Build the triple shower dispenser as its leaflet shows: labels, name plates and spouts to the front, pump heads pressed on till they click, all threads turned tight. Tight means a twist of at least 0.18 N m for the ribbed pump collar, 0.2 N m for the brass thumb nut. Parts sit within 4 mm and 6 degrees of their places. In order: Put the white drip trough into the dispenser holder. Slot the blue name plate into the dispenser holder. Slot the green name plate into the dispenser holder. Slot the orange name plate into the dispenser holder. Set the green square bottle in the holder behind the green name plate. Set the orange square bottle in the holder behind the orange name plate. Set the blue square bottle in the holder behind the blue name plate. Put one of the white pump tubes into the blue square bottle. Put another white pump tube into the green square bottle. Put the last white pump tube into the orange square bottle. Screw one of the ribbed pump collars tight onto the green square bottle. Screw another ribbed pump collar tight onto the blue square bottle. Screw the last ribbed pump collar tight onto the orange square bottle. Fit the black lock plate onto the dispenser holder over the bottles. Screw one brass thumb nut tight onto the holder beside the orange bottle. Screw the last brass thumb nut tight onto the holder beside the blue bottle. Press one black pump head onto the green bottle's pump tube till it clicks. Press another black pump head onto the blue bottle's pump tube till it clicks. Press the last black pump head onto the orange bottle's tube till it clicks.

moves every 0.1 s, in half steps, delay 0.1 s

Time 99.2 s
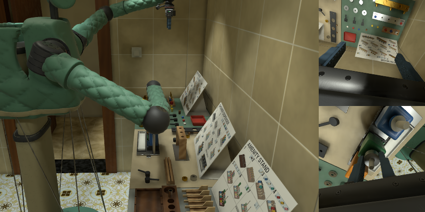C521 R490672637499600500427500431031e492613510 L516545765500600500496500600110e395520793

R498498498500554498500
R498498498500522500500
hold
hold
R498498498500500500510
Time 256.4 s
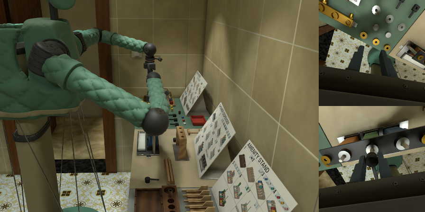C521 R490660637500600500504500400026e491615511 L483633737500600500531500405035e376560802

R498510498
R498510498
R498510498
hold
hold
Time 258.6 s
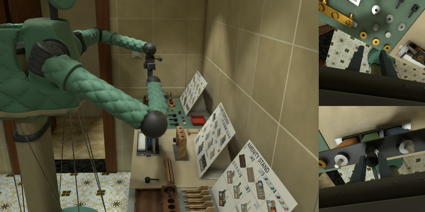C521 R490665637500600500504500400026e490618511 L483633737500600500531500405035e376560802

hold
R498492498
R498466496
R498438490
R494428460500502500500
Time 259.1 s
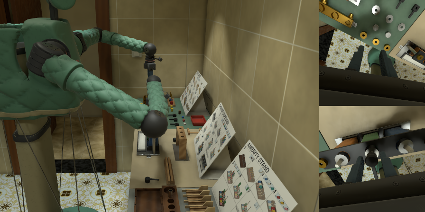C521 R490663637500600500504500400037e490617511 L483633737500600500531500405035e376560802

R494436422500504500500
R493470390500506500500
R490502372500506500503
R488526370498506500500
R490534370498506500500
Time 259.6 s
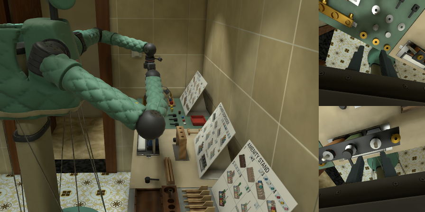C521 R489653616500600500501500400037e485611491 L483633736500600500531500405035e376560802

R492540376e433490387
R492546374500504500500e423488386
R492546376500506500500e419486394
R490548378500506500500e415484400
R490552376500506500500
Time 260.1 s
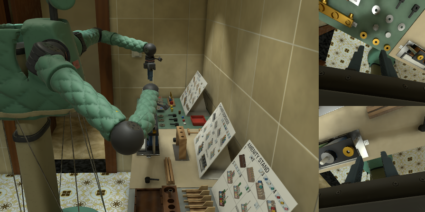C521 R487664584500600500496500400040e466609460 L483633737500600500531500405035e375560802

R490554378500504500503
R490556376500504500500
R492558380500506500500
R493560388500506500500e423472442
R493564392500506500500e432472451
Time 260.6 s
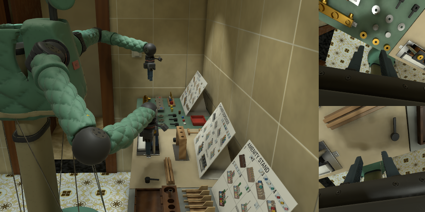C521 R485678553500600500492500400043e441603436 L483633737500600500531500405035e375560802

R494562424
R494558452
R497534480
hold
hold
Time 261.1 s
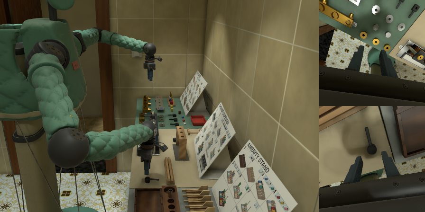C521 R484693535500600500489500401043e429600428 L483633737500600500531500405035e376560802

hold
hold
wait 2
R500498500
hold
hold
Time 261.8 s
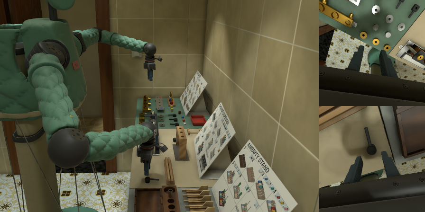C521 R484693536500600500489500401043e429600428 L483633737500600500531500405035e376560802

hold
R496518498
R496540498
R496548500
R498542498
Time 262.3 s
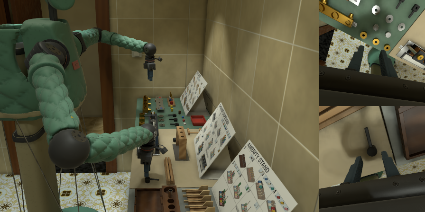C521 R484697536500600500489500401043e429602429 L483633737500600500531500405035e376560802

R498538498
R500534498500502500460
R498522498500500500460
R498508498500500498460
R498500498500500498490
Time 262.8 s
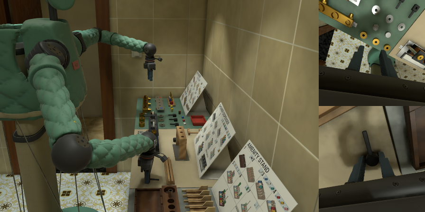C521 R484706536499600500489500401026e430606431 L483633737500600500531500405035e376560802

R498496498500500500490
R498476500500494500490
R500452508500482500500e516480501
R501438530500454500500e535478510
R505436554500426500500
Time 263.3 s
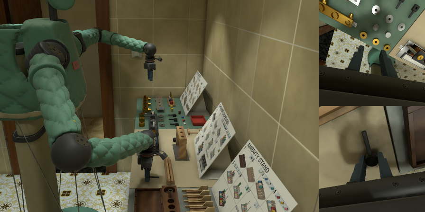C521 R484702537500600500494500400026e430604431 L483633737500600500531500405035e376560802

R505436570500410500500
R508438576500404500500
R508442580500404500500e578492548
R506442582500402500500e585484552
R508444580500402500500
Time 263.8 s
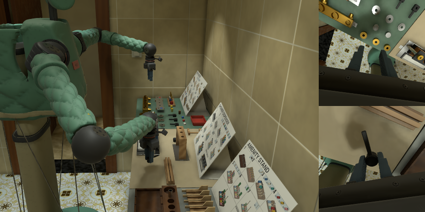C521 R486686554500600500566500425026e445602439 L483633737500600500531500405035e376560802

R506446580500404502500
R506444584500404500500
R506446582500404500500
R506446582500402500500e582470572
R508448584500402500500e582464576
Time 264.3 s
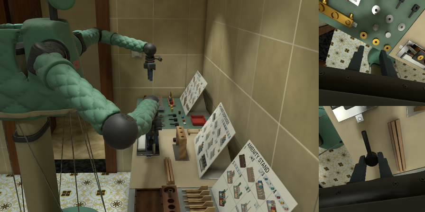C521 R488673576500600500600500503026e466597454 L483633737500600500531500405035e376560802

R508448584500404500500
R508450584500404502500
R508448586502402502500
R508452586502402500500
R506456586502404500500
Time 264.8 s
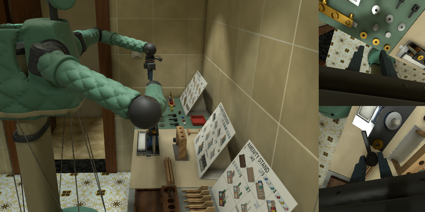C521 R491660599500600500562500579026e484588474 L483633737500600500531500405035e376560802

R506464582500410500500e554466590
R503490562500432500500e539480572
R502518536500458498500
R499528512502482500500
R500520500502494500500
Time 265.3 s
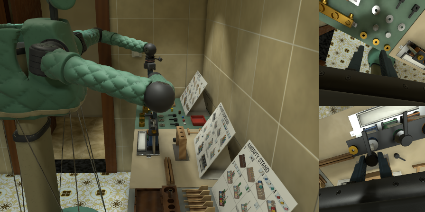C521 R493656617500600500499500600026e495582492 L483633737500600500531500405035e376560802

R500510496
hold
hold
R496498498
R496500498
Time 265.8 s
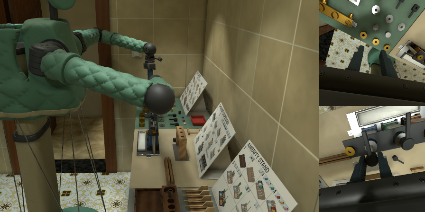C521 R493659617500600500497500600026e495583492 L483633737500600500531500405035e375560802

R490504496
R484510497500500498500
R486512497
R494510498
R498508498
